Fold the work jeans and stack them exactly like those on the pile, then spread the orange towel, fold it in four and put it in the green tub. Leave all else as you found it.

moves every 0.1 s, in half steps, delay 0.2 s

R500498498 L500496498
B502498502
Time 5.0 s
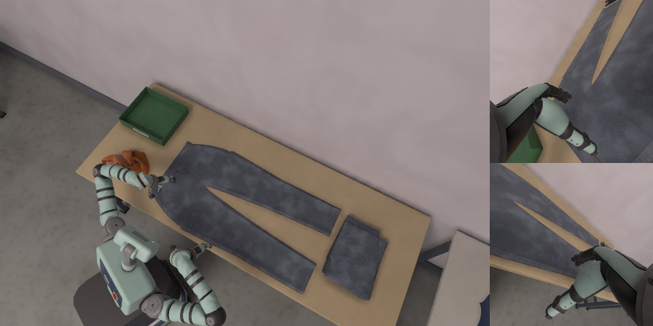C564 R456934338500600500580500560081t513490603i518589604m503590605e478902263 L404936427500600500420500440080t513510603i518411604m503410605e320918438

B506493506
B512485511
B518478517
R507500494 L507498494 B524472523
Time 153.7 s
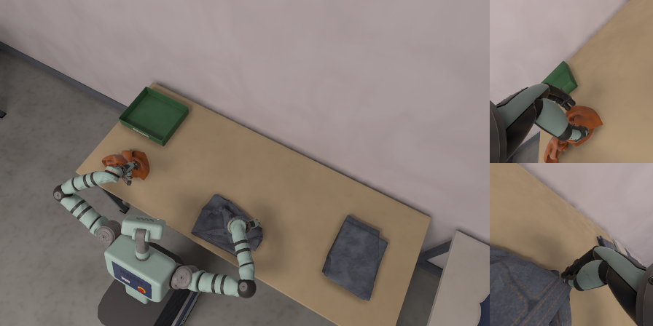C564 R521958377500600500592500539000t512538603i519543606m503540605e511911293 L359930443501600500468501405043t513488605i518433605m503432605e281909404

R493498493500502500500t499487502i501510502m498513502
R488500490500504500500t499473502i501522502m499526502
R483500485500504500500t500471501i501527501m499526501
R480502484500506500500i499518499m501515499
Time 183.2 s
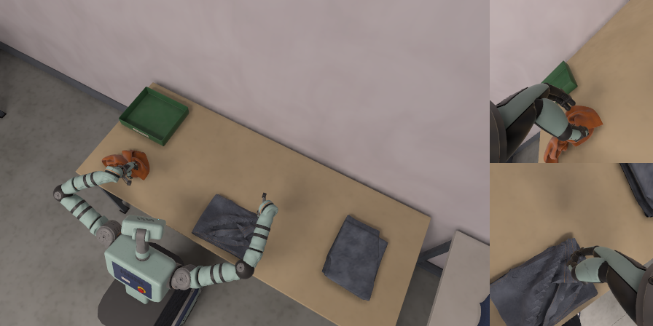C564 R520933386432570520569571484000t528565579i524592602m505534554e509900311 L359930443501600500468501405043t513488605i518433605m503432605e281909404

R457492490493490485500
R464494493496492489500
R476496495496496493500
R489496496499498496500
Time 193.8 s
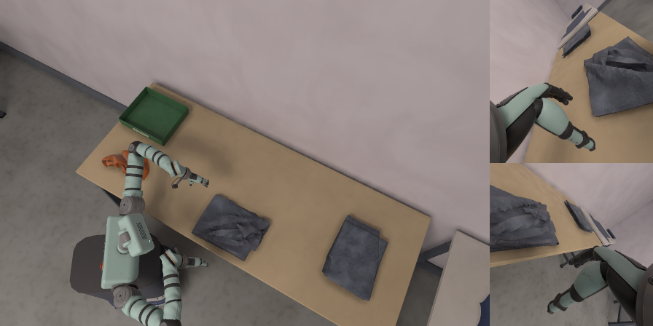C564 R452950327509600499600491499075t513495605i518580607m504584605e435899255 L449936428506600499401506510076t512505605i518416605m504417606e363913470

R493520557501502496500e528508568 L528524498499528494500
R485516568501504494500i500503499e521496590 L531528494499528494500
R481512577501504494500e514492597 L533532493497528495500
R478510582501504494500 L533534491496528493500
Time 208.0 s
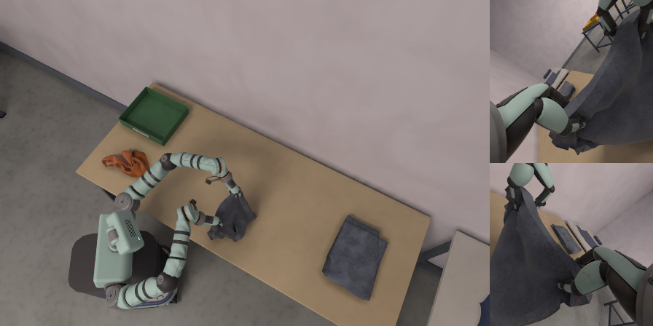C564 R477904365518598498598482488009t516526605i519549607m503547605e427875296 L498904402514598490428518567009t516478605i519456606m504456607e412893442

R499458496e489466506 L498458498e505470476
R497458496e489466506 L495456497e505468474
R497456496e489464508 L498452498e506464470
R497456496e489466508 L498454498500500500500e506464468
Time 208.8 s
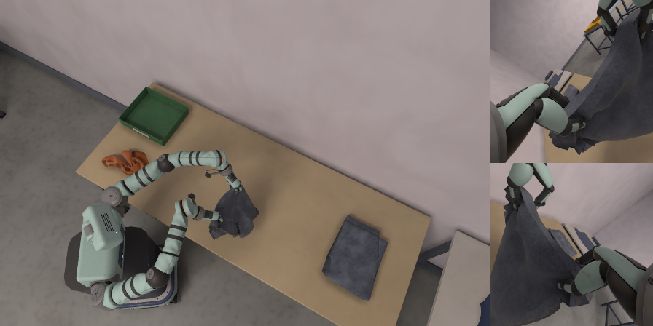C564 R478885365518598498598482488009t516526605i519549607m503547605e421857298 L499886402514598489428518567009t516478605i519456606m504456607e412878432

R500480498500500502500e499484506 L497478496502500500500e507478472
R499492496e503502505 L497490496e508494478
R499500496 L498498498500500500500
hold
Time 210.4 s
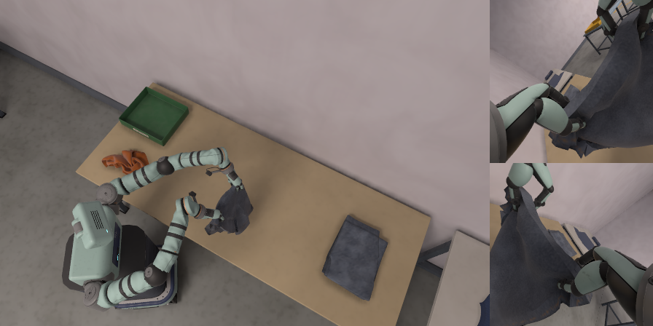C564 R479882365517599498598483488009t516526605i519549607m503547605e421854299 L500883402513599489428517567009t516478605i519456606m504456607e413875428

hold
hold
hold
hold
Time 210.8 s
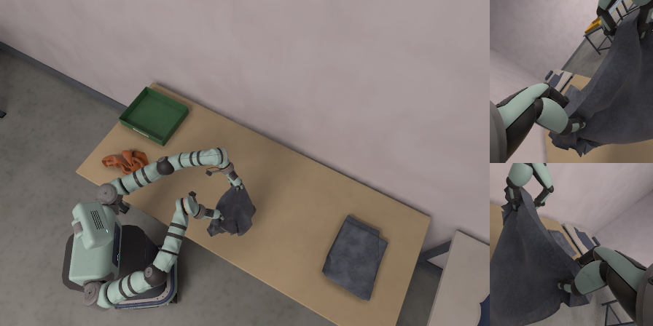C564 R479882365517599498598483488009t516526605i519549607m503547605e421854299 L500883402513599489428517567009t516478605i519456606m504456607e413875428

hold
hold
hold
hold
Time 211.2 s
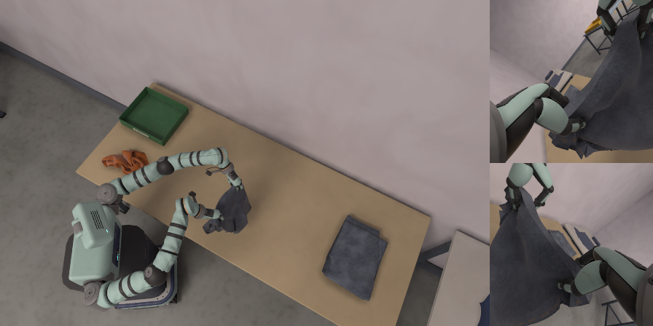C564 R479882365517599498598483488009t517526605i519549607m503547605e421854299 L500883402513599489428517567009t516478605i519456606m504456607e413875428

hold
hold
hold
hold
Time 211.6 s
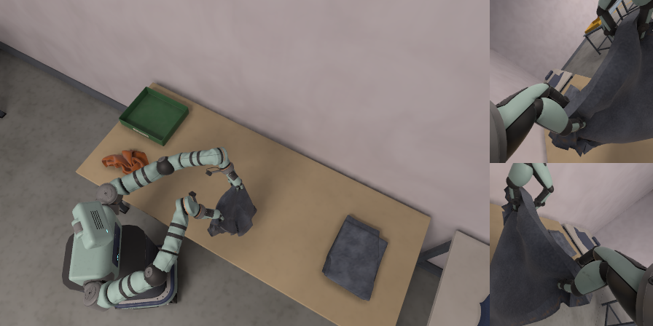C564 R479882365517599498598483488009t517526605i519549607m503547605e421854299 L500883402513599489428517567009t516478605i519456606m504456607e413875428

hold
hold
hold
hold
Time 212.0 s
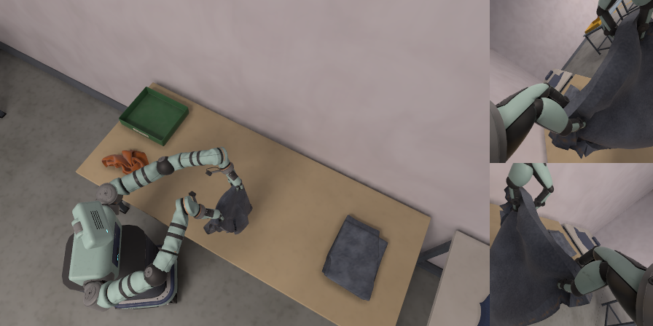C564 R479882365517599498598483488009t517526605i519549607m503547605e421854299 L500883402513599489428517567009t516478605i519456606m504456607e413875428

hold
hold
hold
hold
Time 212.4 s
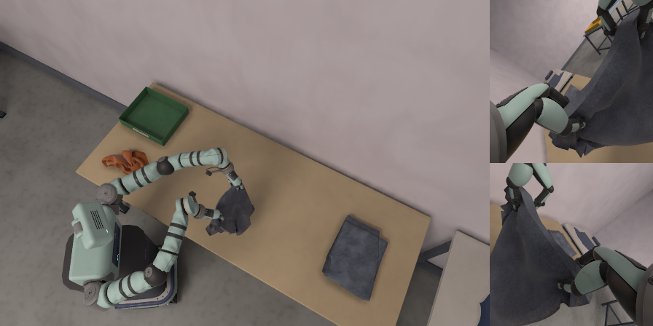C564 R479882365517599498598483488009t517526605i519549607m503547605e421854299 L500883402513599489428517567009t516478605i519456606m504456607e413875428

hold
hold
hold
hold
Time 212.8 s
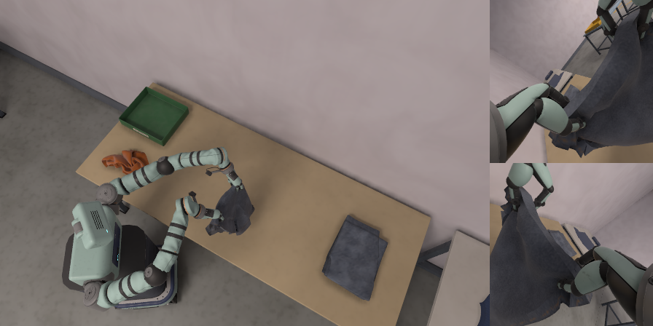C564 R479882365517599498598483488009t517526605i519549607m503547605e421854299 L500883402513599489428517567009t516478605i519456606m504456607e413875428

hold
hold
hold
hold
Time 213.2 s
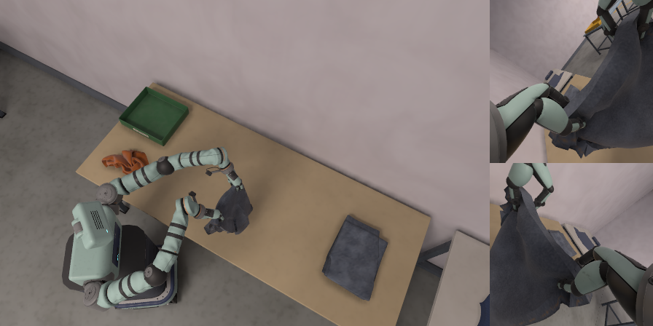C564 R479882365517599498598483488009t517526605i519549607m503547605e421854299 L500883402513599489428517567009t516478605i519456606m504456607e413875428

hold
hold
R496492491500496498500 L493490493502498498500
R497490486500494498500 L491488487502494498500
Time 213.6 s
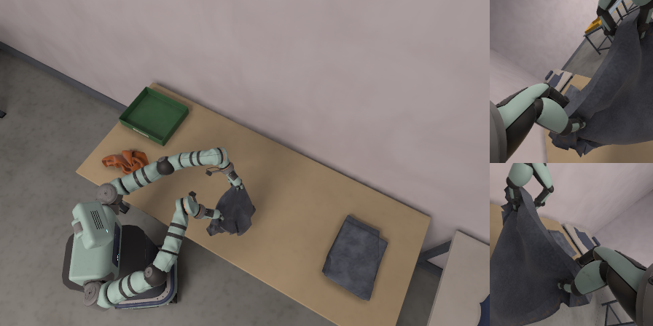C564 R479882365517599498598483488009t517526605i519549607m503547605e421854299 L500883402513599489428517567009t516478605i519456606m504456607e413875428

R500488480499492496500 L489486484499492496500
R501486475499490494500t500533484 L486484480499490494500
R504486471499488494500 L485484477499488494500
R506486468499488494500 L484484473499488494500
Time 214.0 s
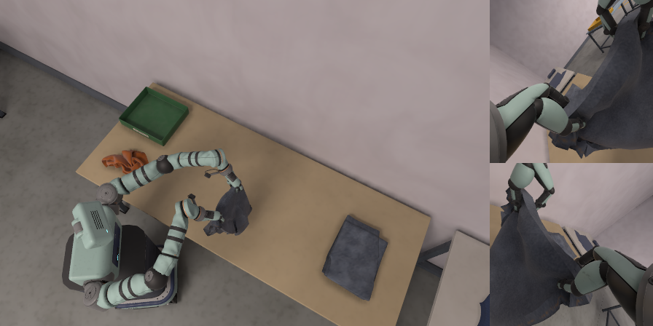C564 R480881362520598498598480494009t517526605i519549607m503547605e422853294 L499882400516598490424519562009t516478605i519456606m504456607e411876431

R506486468499486494500 L484484471499488494500m501514492
R504486469499486494500 L484484473499486494500
R504486469499486494500 L484484473498486492500
R506486468499486494500 L482484473498486492500
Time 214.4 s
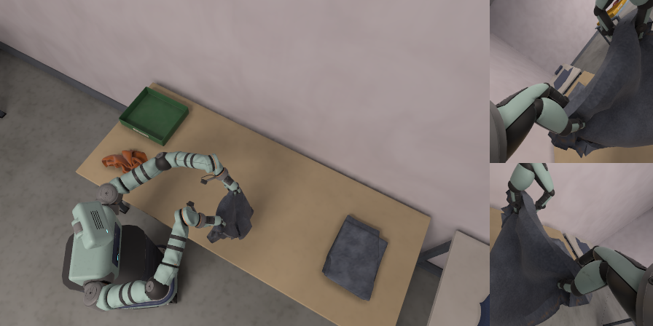C564 R482879356524597500597476504009t517526605i519549607m503547605e423854284 L497880394521597491419522554009t515478605i518456606m502457606e409877435

R506484468499486494500 L484484473499486494500
R506486468499486494500 L484484473499486494500m503514493
R506486468499486494500 L484486473499488494500
R505486466499486494500 L486486472499488494500
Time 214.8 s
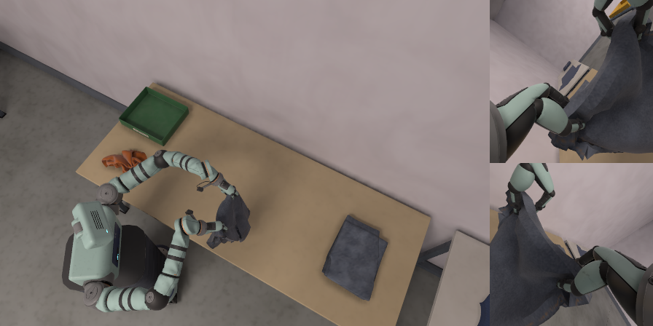C564 R484877349528596502595472515009t518526605i519549607m503547605e424856275 L494878389527596493415527545009t514478605i518456606m502456607e408875438

R506486468499486494500 L486486472499486494500m501515491
R506486468499486494500 L484486473498486492500
R506486468498486492500 L484486473498486492500
R504486471498486492500 L485486475499486494500
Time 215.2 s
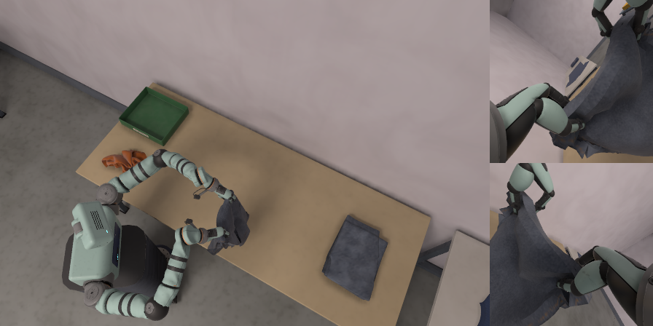C564 R486875343532595504591468525009t518526605i519549607m503546605e424858267 L492876383532595495412532535009t513478605i519457606m503456607e407874438

R504486471499486494500 L485486475499486494500
R506486468499486494500 L484486473499486494500
R506486468499486494500 L484486473499486494500
R506486470499486494500 L487486474499488494500
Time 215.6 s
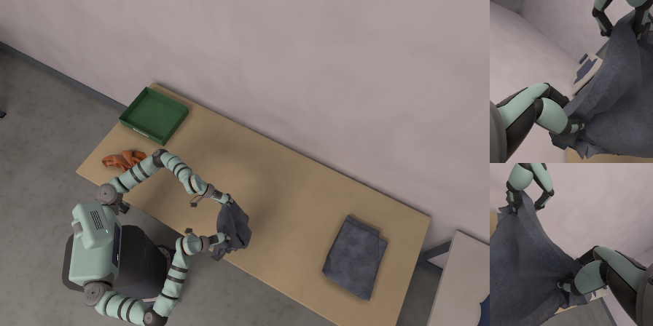C564 R489873336536593506587464535009t519526605i519549607m503546605e423861259 L490874378537593498410536525009t513478605i519457606m503456607e408871436

R505488473499486494500 L487486478499488494500i496524487
R503488477499488494500 L488488482499488494500
R500490482499492494500 L489490486499492494500
R500490488499494496500 L490490492499494496500
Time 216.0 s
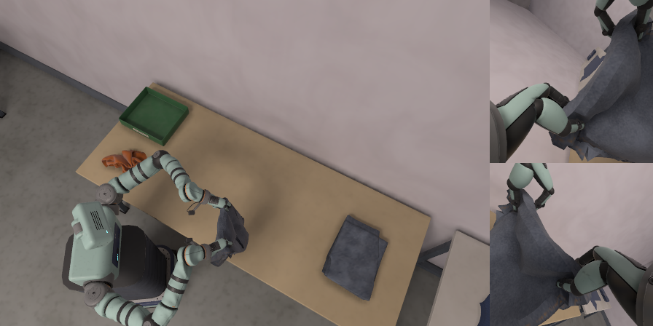C564 R491871330539592509581461544009t519526605i519549607m503546605e422864253 L488872373541591500410540516009t512478605i519457606m503456607e408869433

L493492495
hold
hold
hold
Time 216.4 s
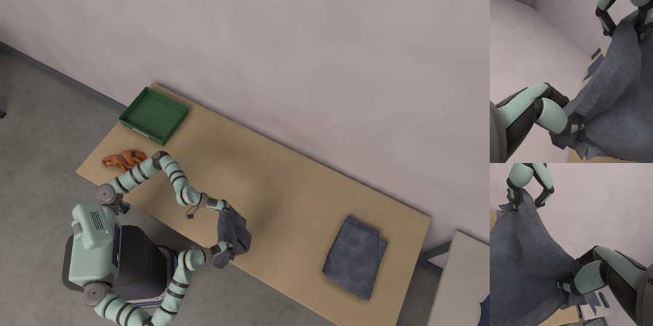C564 R491871329540591510579460546009t519526605i519549607m503546605e422864252 L488872371542591501410542514009t512478605i519457606m503456607e409868432

hold
B501498501
B503494503
B506491505
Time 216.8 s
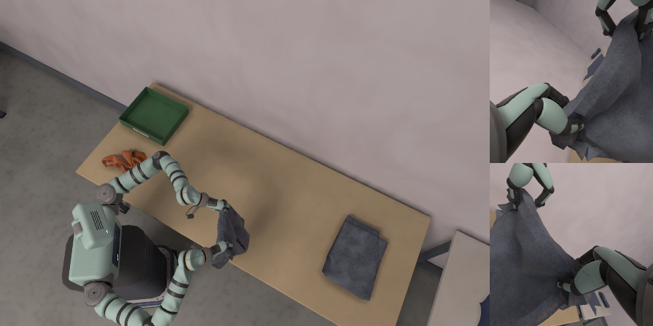C564 R491871329540591510579460546009t519526605i519549607m503546605e422864252 L487872371542591501410542514009t512478605i519457606m503456607e409868432

B508488507
B510484509
B512480511
B514477513
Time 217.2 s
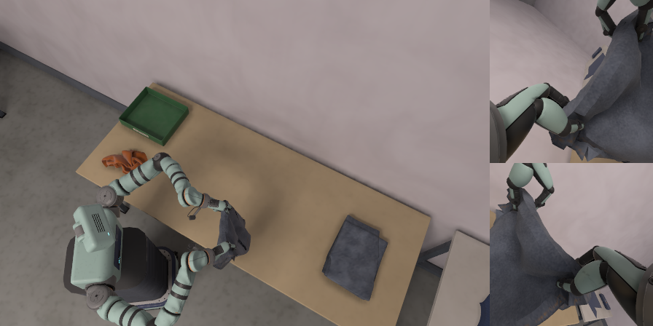C564 R495871328539591511578460548008t519526605i519549607m503546605e428864249 L491872370542591502410541512009t512478605i519457606m503456607e411868428

B516474515
B519471517
Lt505464485 B521468518
B522465520
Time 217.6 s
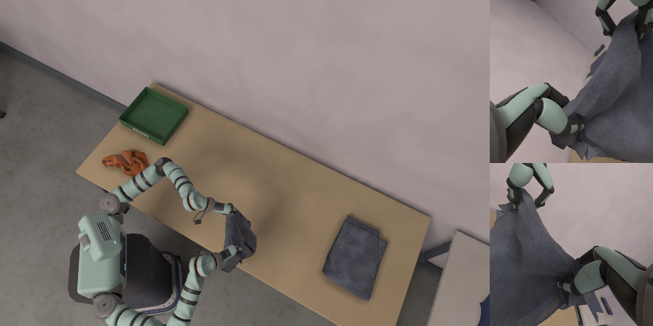C564 R504871324539591513576460551008t519526605i519549607m503546605e440864242 L497871366542591504409542508009t512478605i518457606m503456607e415868421

L498496498 B524462522
B526459523
Rt498533484 B527457525
B529455526
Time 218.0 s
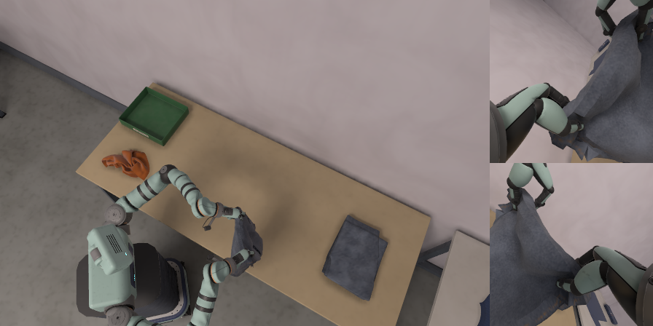C564 R517871320538591515573460556008t519526605i519549607m503546605e458864234 L507872362542591506409542501009t511478605i518457606m503456607e421868411

B531452527
B532450529
Li496524487 B534448530
B535446531
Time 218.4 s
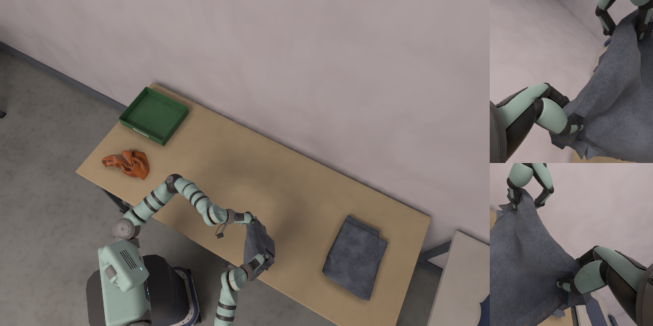C564 R533871316537591519568460562008t520526605i519549607m503545605e482864226 L520872357541591510409542494009t510478605i518457606m503456607e430868399

B536445532
B537444533
B538442534
B538440535
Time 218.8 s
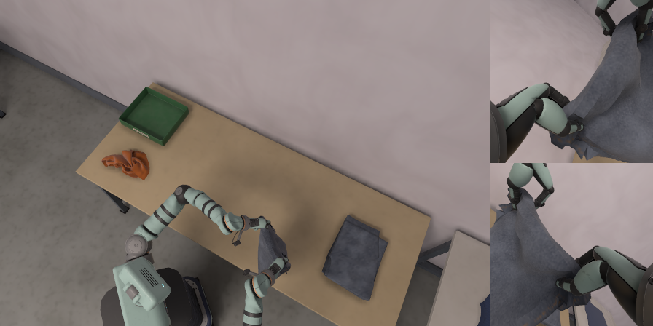C564 R553871313535591522561460568008t520526605i519549607m503545605e511864218 L536872352540591514410542485009t510478605i518457606m503456607e443868385

B539440535
B540439535
B540439535
B540439536
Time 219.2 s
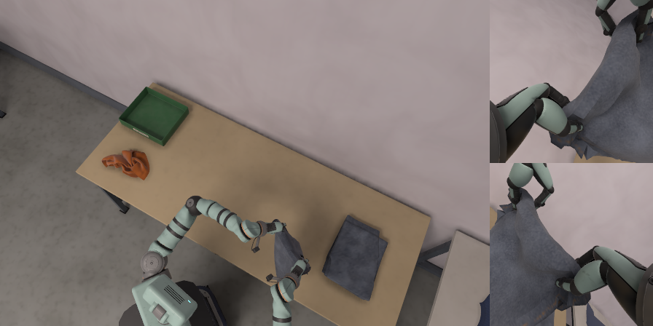C564 R575871312532591526553460575008t521526605i519549607m503545605e544864214 L554872349538591518413542475009t509478605i518457606m503456607e457868372

B541438536
B541438536
B540438536
B540438535
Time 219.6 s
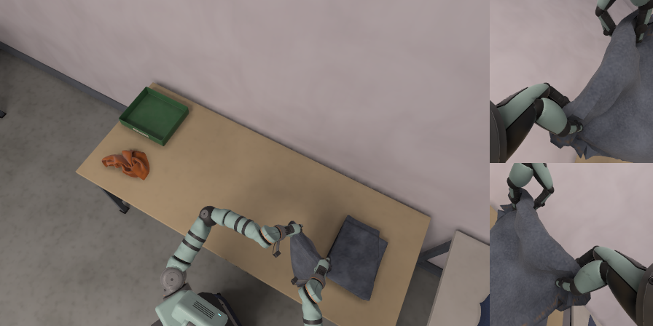C564 R597871314529591529544460580008t521526605i519548607m503545605e577864213 L572872349536591522416542465008t508478605i518458606m503456607e473868361

B540439535
B539440535
B538441534
B538442534
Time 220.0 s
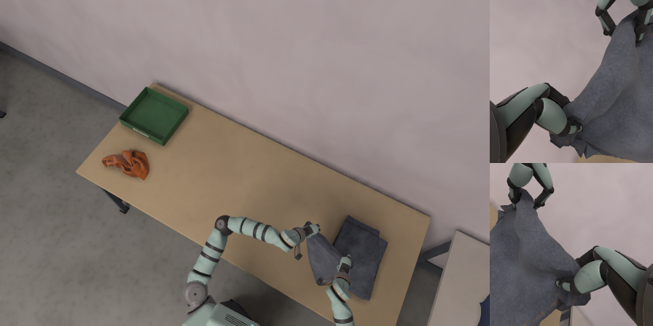C564 R619871318525591532535460585008t521526605i519548607m503545605e610864215 L591872349533591526420542456008t508478605i518458606m503456607e491868351

B537444533
B536445532
B535446531
B533448530
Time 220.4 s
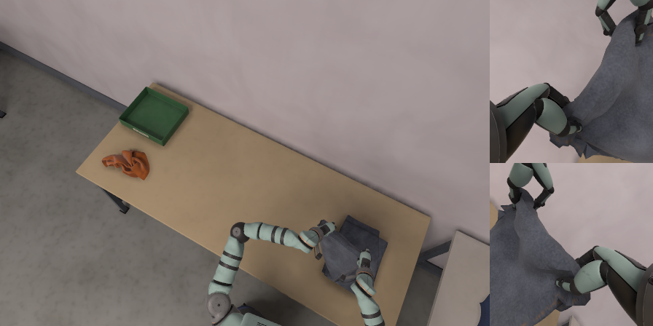C564 R639871324522591535527460588008t521526605i519548607m503545604e641864221 L607872353530591529425542448008t507478605i518458605m503456607e508868343

B532450529
B531453527
B529455526
B527457525
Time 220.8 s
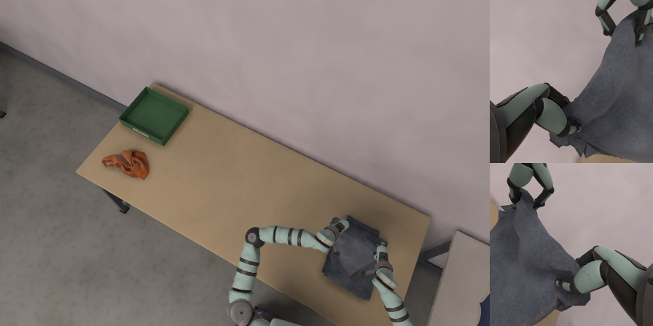C564 R656871331519591537519460590008t521526605i519548607m503544604e667864228 L622872356527591532430542442008t507478605i518458605m503456607e523868338

B526460523
Lt510464485 B524463521
B522465520
B520468519
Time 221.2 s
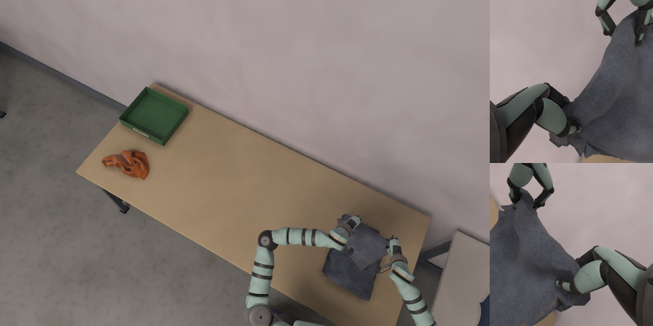C564 R669871338516591538512460591007t522526605i519548607m503544604e687864236 L633872361525591534434541437008t506478604i518458605m503456607e536868335

B518471517
B516474515
B514478513
B512481511
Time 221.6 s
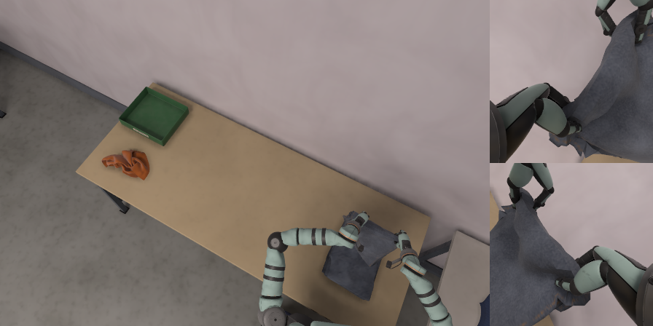C564 R678871343514591539507460591007t522526605i519548607m503544604e702864242 L641872364523591535438541434008t506478604i518458605m503456607e546868334

B510484509
B508487507
B506491505
B504495503
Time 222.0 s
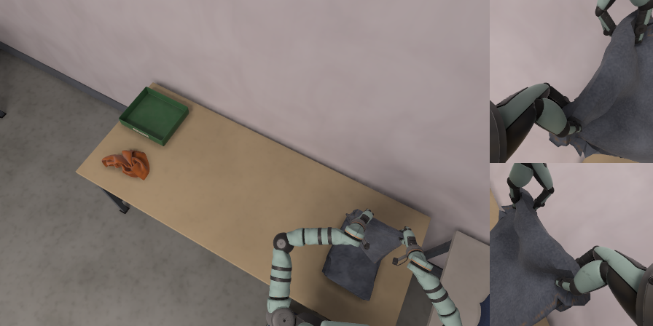C564 R683871347513591539504460592007t522526605i519548607m503544604e710864246 L645872366522591536440541432008t506478604i518458605m503456607e551868333

hold
hold
hold
hold
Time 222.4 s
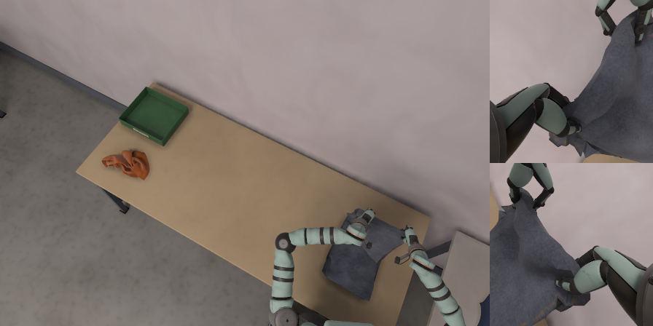C564 R684871348513591539504460592007t522526605i519548607m503544604e711864247 L646872367522591536440542431008t506478604i518458605m503456607e552868333

hold
hold
R499496496
L497494496
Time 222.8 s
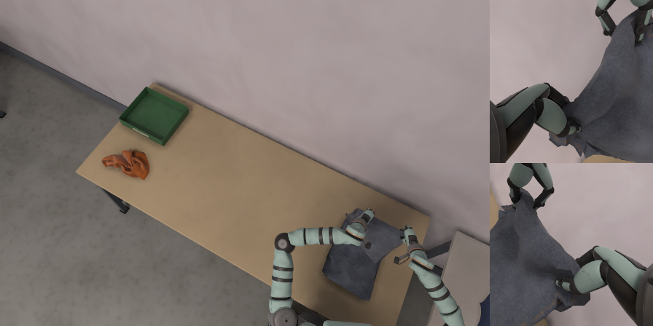C564 R683871348513591539504460592007t522526605i519548607m503544604e711864247 L646872367522591536440542431008t506478604i518458605m503456607e552868333

hold
hold
Lm502516491
R499494496
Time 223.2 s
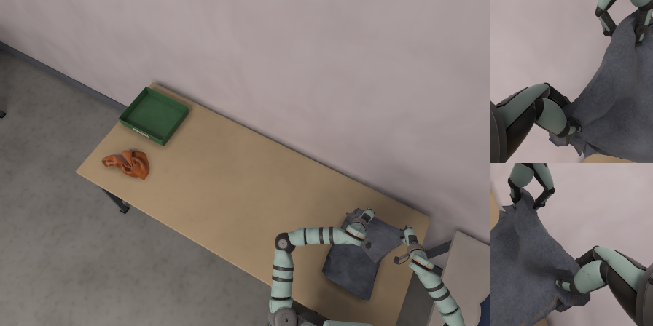C564 R683871347513591539504460592007t522526605i519548607m503544604e711864247 L646872367522591536440542431008t505478604i518459605m503456607e552868333

hold
hold
hold
hold
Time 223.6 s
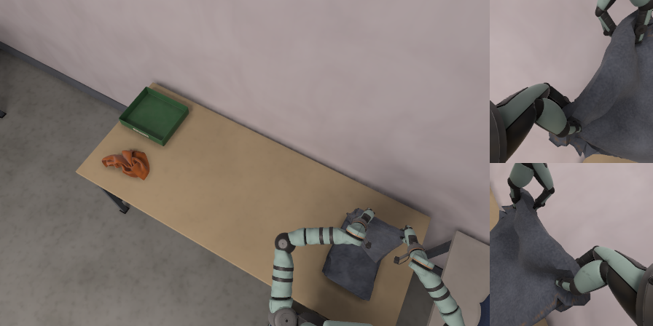C564 R683871348513591539504460592007t522526605i519548607m503544604e711864247 L646872367522591536440542431008t505478604i518459605m503456607e552868333

hold
hold
hold
hold
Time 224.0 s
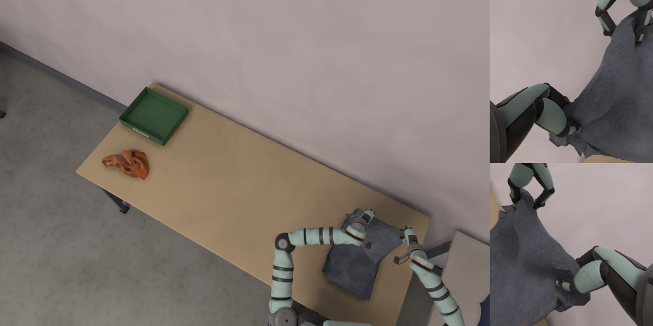C564 R683871348513591539504460592007t522526605i519548607m503544604e711864247 L646872367522591536440542431008t505478604i518459605m503456607e552868333

hold
hold
R504494501 L504494501502500500500
R514494507504500497500 L512494508504500497500
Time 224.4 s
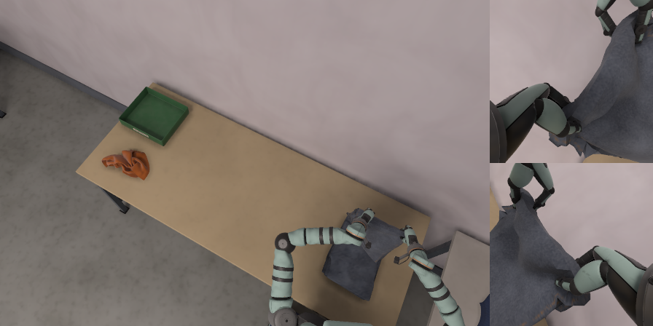C564 R683871348513591539504460592007t522526605i519548607m503544604e711864247 L646872367522591536440542431008t505478604i518459605m503456607e552868333

R523496514505500497500 L520496516504502497500
R529496521505502497500 L530498525505502497500
R534496528507502496500 L535498532507500496500
R537498531509502494500 L535496534509502496500
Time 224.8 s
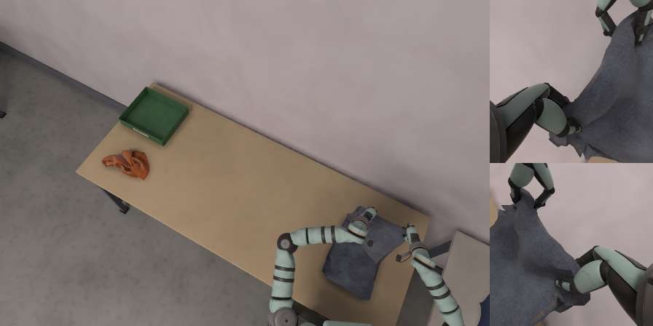C564 R688871351514590541504458591007t522526605i519548607m503544604e711866249 L651872371524589538440544433008t505478604i518459605m503456607e557870333

R537498533509502494500 L536496535511502494500
R533496532509502494500 L534498536511502494500
R531498532509502494500 L530498535509502494500
R531500532509502496500 L528498535509502494500
